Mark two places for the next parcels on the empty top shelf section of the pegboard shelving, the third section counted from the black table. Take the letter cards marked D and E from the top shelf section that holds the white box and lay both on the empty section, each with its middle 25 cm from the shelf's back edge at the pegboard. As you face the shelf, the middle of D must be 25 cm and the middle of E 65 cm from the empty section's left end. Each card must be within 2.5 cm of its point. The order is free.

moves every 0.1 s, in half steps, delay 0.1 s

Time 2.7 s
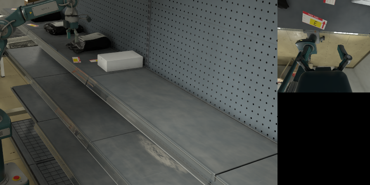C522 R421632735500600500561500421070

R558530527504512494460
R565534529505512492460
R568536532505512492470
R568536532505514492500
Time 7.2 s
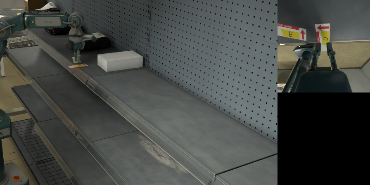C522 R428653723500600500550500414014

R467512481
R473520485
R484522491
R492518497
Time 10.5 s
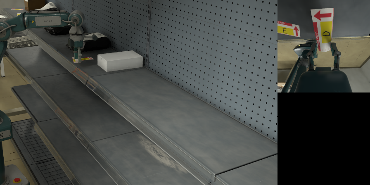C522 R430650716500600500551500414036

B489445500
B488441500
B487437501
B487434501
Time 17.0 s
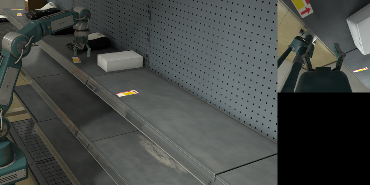C522 R434646722500600499600500493052

R444494584503472501500
R445494581501472502500
R453496572500474500500
R461494556502480499500
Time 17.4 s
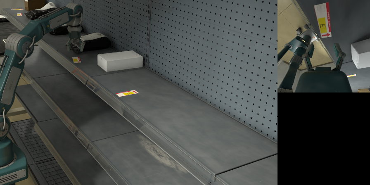C522 R423645741500600499599500515052

R477496530503488501500
hold
hold
R500496496
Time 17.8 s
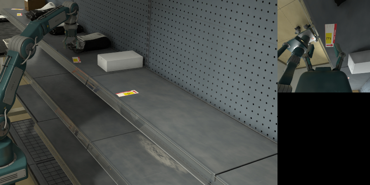C522 R418645750500600500597500524052

R501498497500500500463
R514512503
R525528510
R528538511
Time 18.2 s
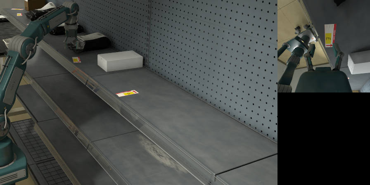C522 R419646750500600500597500524040

R520542507
R510540503
R501530497
R499520496
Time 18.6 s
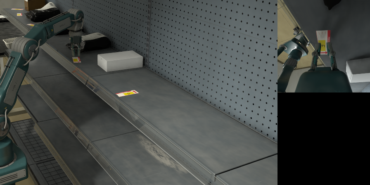C522 R423655752500600500597500524015

R499514496
hold
hold
R502502499500512500500
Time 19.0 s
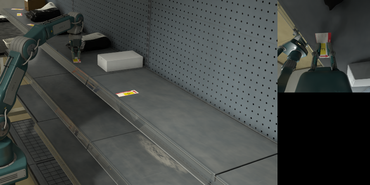C522 R423658752500600500597500524015

R504502499500524500500
R506502498500532500500
R506502498498536501500
R506502498498538501500
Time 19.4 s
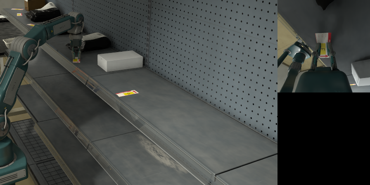C522 R424658752500600500599500510015

R506502498500538500500
R507502497500538500500
R507502497500538500500
R507502497500538500500
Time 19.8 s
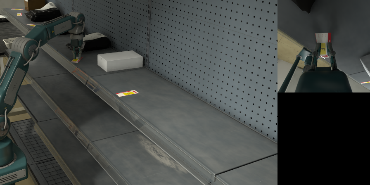C522 R425658752500600500598500483015

R507502495500538500500
R507502495500538500500
R507502495500538500500
R507502495500538500500
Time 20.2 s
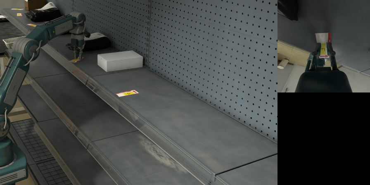C522 R426658752500600500590500456015

R506502493501538502500
R506502493501538502500
R506502493500538500500
R504502494500538500500
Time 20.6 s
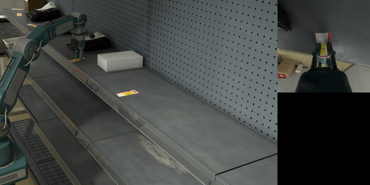C522 R427658752500600500575500433015

R502502493498538501500
R494502490498532501500
R483502483500524500500
R472502477
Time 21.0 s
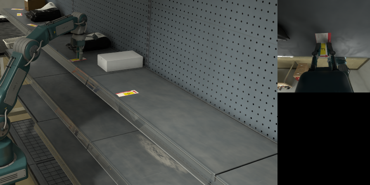C522 R427658751500600500555500416015

R464502473
R468502478
R476500483
R488492490
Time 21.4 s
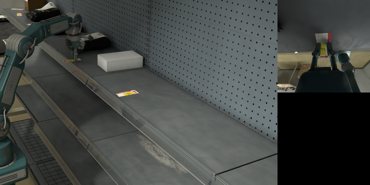C522 R421658747501600500551500414015

R491480493
R485472489
R478472483
R483480485
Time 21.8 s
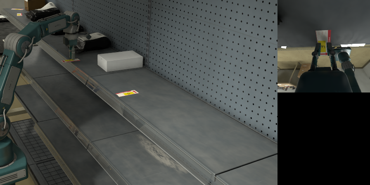C522 R418656745500600500551500414015

hold
hold
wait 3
R502496495
hold
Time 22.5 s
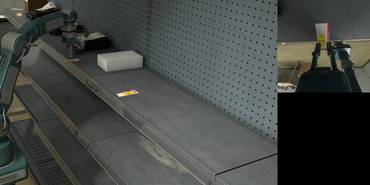C522 R416654744500600500551500414015

hold
hold
R485500489500500500537
R471506481
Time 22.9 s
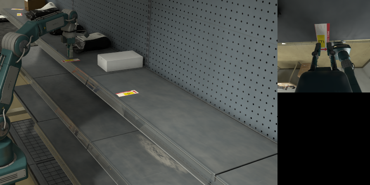C522 R417653744500600500551500414015

R471514479
R479520484
R488520490
R496518495
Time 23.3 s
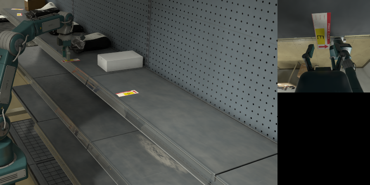C522 R412656741500600500551500414052

hold
hold
hold
R499498496500500500485
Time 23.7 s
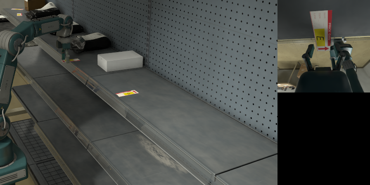C522 R411660740500600500551500414052

hold
hold
hold
R501490497
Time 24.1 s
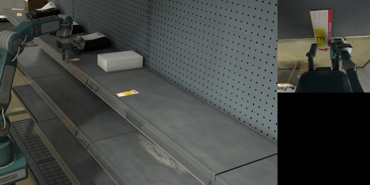C522 R411660740500600500551500414038

R501478497
R504468500
R512464504
R521466509
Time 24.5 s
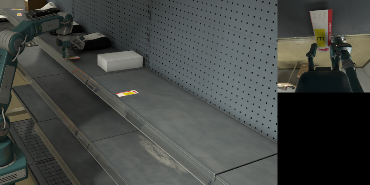C522 R411656741500600500551500414038

R527472513
R523482510
hold
hold
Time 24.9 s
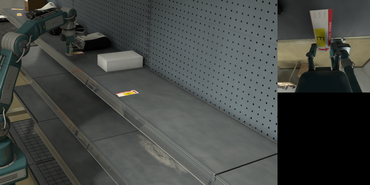C522 R416651744500600499551500414038

hold
B500498500
B499493500
B498486500
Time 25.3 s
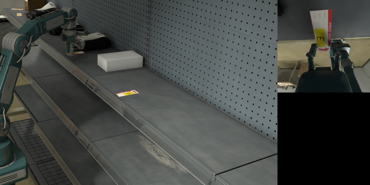C522 R416651744500600500551499414038

B497479500
B497471500
B496465500
B495459500
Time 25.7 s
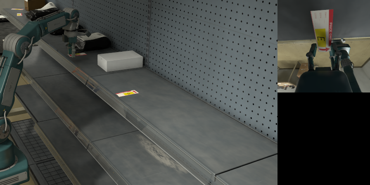C522 R421651737500600499551499414038

B493453500
B493447500
B493443500
B492439500
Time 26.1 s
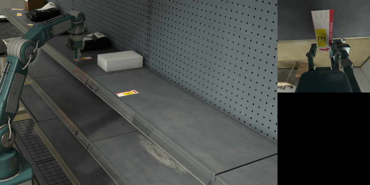C522 R431651719500600500551500414038

B492435500
B491432500
B491430500
B491428499
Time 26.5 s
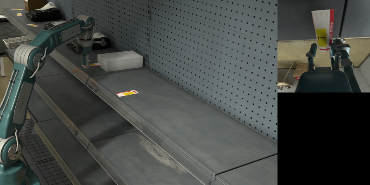C522 R445651695500600500551500414038

B491427499
B491427500
B491428500
B491430500
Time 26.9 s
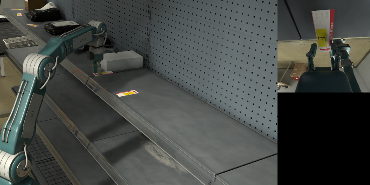C522 R461651668500600500550500414038

B491432500
B492435500
B492438500
B493442500
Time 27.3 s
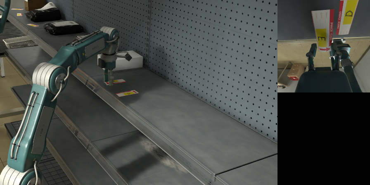C522 R476651642500600500550500414038

B493447500
B494452500
B494458500
B495464500
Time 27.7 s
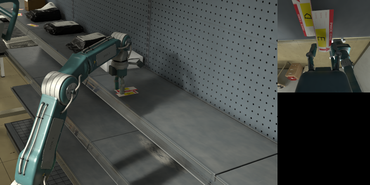C522 R488651622500600500550500414038

B496471500
B498478500
B499486500
R494496502500500500500 B499493500
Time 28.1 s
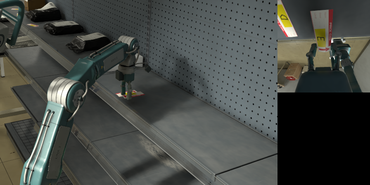C522 R495651610500600500550500414038

hold
R496498501
hold
hold
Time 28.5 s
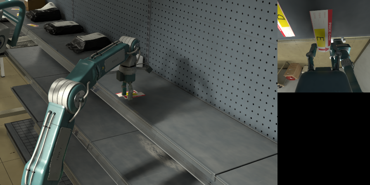C522 R495651609500600500550500414038

hold
R503496492
R521498471
R539498446
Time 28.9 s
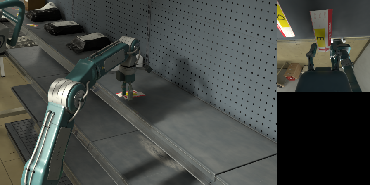C522 R495651609500600500550500414038

R555498425
R565500413
R568500409
R568500409
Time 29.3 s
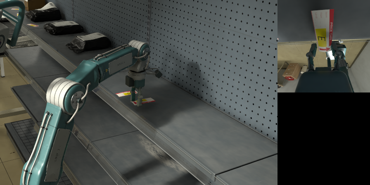C522 R506651595500600500550500414038

R568500409
R568500409
R569502411
R568500409
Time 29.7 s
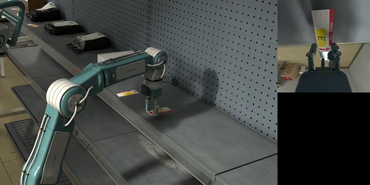C522 R518652578500600500550500414038

R568500409
R565502413
R553512430
R536520450
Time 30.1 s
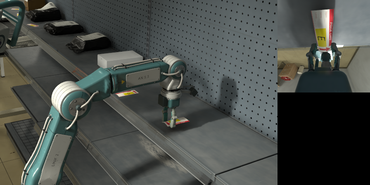C522 R534653557499600500550500414038

R518524474
R505520490
R499510498
hold
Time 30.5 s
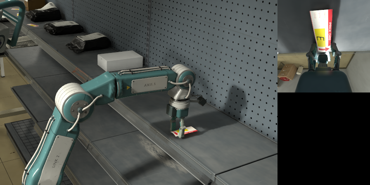C522 R540658550499600500551500414038

hold
hold
R497496499502500499500
R497496499502500499514
hold
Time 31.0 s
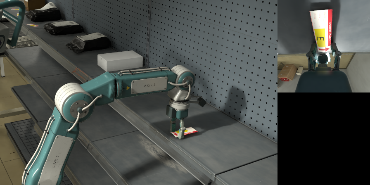C522 R539659550500600500550500414038

hold
R499498496
R499494496
R499480496
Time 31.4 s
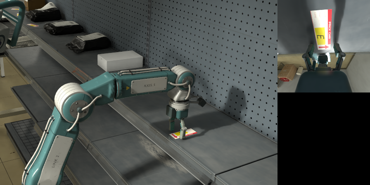C522 R539659550500600500550500414052

R497464497
R492450495
R483442489
R465442477
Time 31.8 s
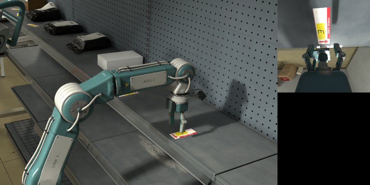C522 R538651549500600500550500414052

R448446466
R440446461
R438450462
R443456464
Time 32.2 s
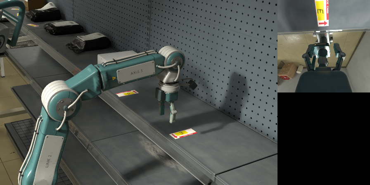C522 R529641544500600501550500414052

R454462470
R474478482
hold
hold
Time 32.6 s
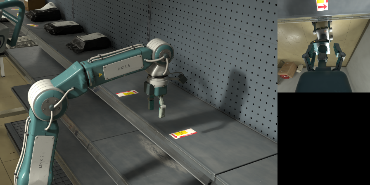C522 R520634538500600500550500414052

R499496498
hold
hold
hold
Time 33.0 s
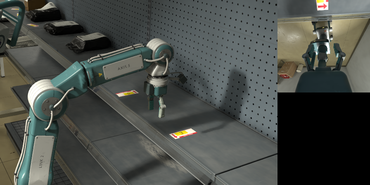C522 R520634538500600500550500414052

hold
hold
hold
hold
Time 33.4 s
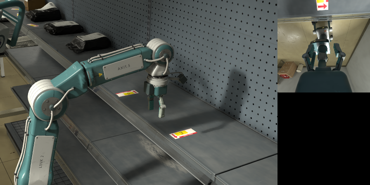C522 R520634538500600500550500414052

done
